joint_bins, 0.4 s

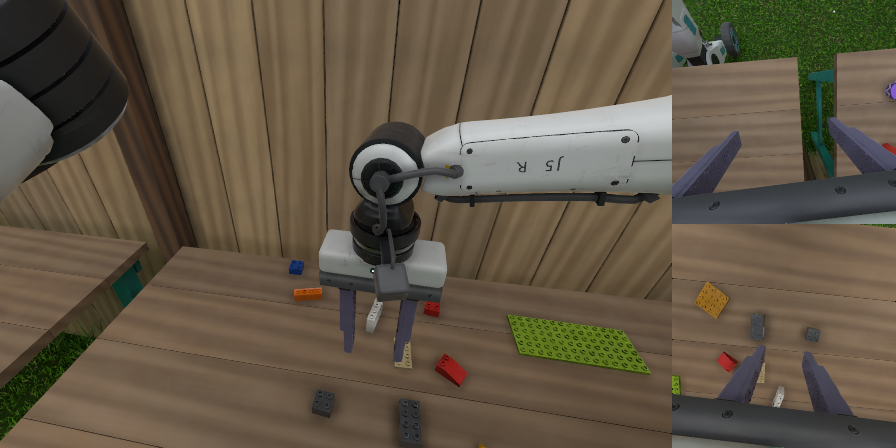R joints 112 13 -107 94 -69 78 -98, 424 -12 183, 0 -1 -100, 11 99 -1, 54. L joints 118 -11 93 106 63 85 88, 329 501 256, 0 0 -100, 0 100 0, 128. Torso joints 285. Base. Camera 158 10 553, 83 9 -56, 11 -99 0

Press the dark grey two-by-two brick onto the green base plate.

99 91 111 101 109 103 148 108 128 128 128 128 128 128 128 255 127 128 128 128
